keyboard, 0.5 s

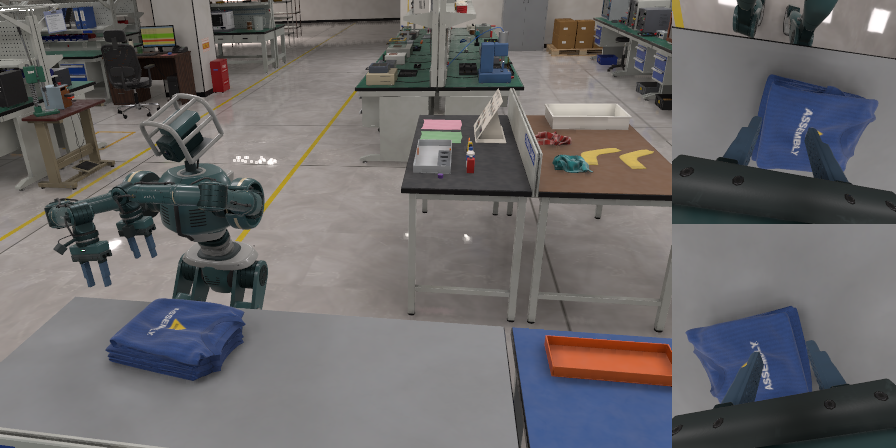R -734 818 1472, 13 98 -18, -92 18 34, 54. L -651 818 1648, 16 99 -7, 94 -17 -30, 55. Base. Camera 1875, -2 41 91, 100 4 0

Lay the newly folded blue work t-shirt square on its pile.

R> a26 r24 w71 e10 z28 L> d57 r20 w12 j4 z28
